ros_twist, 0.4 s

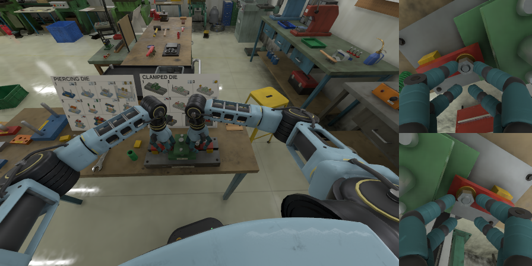R 441 -113 104, -8 -1 -100, 19 -98 0, 26, tips 19 -21 131, 19 21 131, -19 20 131, -19 -20 130. L 481 41 103, -7 6 -100, -63 -78 0, 16, tips 18 16 131, 19 -16 131, -19 -12 130, -19 11 130. Base. Camera 127 -22 624, 59 -18 -79, -28 -96 0

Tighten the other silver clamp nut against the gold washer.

right_twist: {linear: {x: 0.027, y: -0.030, z: 0.000}, angular: {x: 0.00, y: -0.01, z: 2.12}}
right_gripper: {position: 0.027}
right_thumb: {thumb_x: 0.000, thumb_y: 0.000, thumb_z: 0.000}
right_index: {index_x: 0.000, index_y: 0.000, index_z: 0.000}
right_middle: {middle_x: 0.000, middle_y: 0.000, middle_z: 0.000}
right_ring: {ring_x: 0.000, ring_y: -0.002, ring_z: 0.002}
left_twist: {linear: {x: 0.004, y: 0.003, z: 0.001}, angular: {x: -0.01, y: 0.01, z: -0.29}}
left_gripper: {position: 0.001}
left_thumb: {thumb_x: 0.000, thumb_y: -0.001, thumb_z: -0.001}
left_index: {index_x: 0.000, index_y: 0.005, index_z: -0.001}
left_middle: {middle_x: 0.000, middle_y: 0.004, middle_z: -0.002}
left_ring: {ring_x: 0.000, ring_y: -0.004, ring_z: -0.002}
cmd_vel: {linear: {x: 0.000, y: 0.000}, angular: {z: 0.000}}
